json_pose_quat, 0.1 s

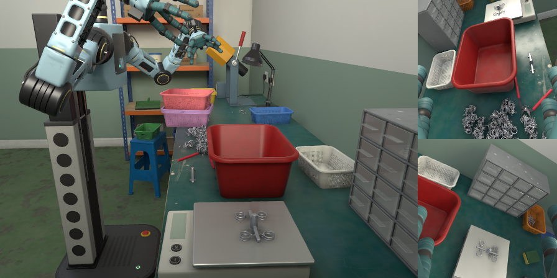R 373 -446 518, 87 -6 -49, 19 -88 43, 112, tips 19 -66 131, 19 66 131, -19 66 131, -19 -66 131. L 447 101 424, 22 -83 -52, -94 -4 -35, 112, tips 19 66 131, 19 -66 131, -19 -66 131, -19 66 131. Camera 385 -1240 487, 6 95 -32, 100 -6 0
{"right": {"position": [0.373, -0.446, 0.518], "rotation": [0.144, 0.842, 0.193, 0.483], "gripper": 0.112, "thumb": [0.019, -0.066, 0.131], "index": [0.019, 0.066, 0.131], "middle": [-0.019, 0.066, 0.131], "ring": [-0.019, -0.066, 0.131]}, "left": {"position": [0.447, 0.101, 0.424], "rotation": [0.212, 0.567, -0.661, 0.444], "gripper": 0.112, "thumb": [0.019, 0.066, 0.131], "index": [0.019, -0.066, 0.131], "middle": [-0.019, -0.066, 0.131], "ring": [-0.019, 0.066, 0.131]}}

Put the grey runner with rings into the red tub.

{"right": {"position": [0.375, -0.448, 0.513], "rotation": [0.142, 0.844, 0.187, 0.483], "gripper": 0.100, "thumb": [0.019, -0.054, 0.131], "index": [0.019, 0.054, 0.131], "middle": [-0.019, 0.054, 0.131], "ring": [-0.019, -0.054, 0.131]}, "left": {"position": [0.447, 0.101, 0.423]}}
